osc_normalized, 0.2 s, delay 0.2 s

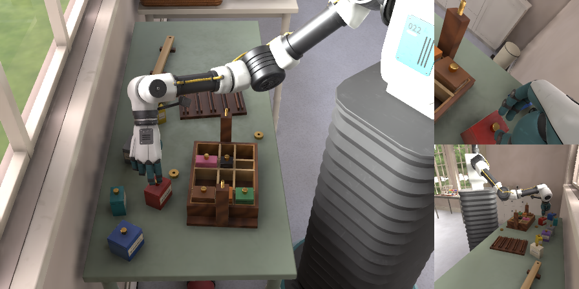R 526 -352 103, 2 4 -100, 55 84 5, 21, tips 15 29 124, 24 65 125, 6 65 126, -10 40 66, -22 39 59. Base. Camera 899 412 1030, -43 -57 -70, -80 60 0

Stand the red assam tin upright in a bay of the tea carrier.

[0.002, 0.001, -0.024, 0.000, 0.000, 0.000, 0.57, 0.000, 0.000, 0.000, 0.000, 0.000, 0.000, 0.000, 0.000, 0.000, 0.000, 0.000, 0.000, 0.000, 0.000, 0.000, 0.000, 0.000, 0.000]
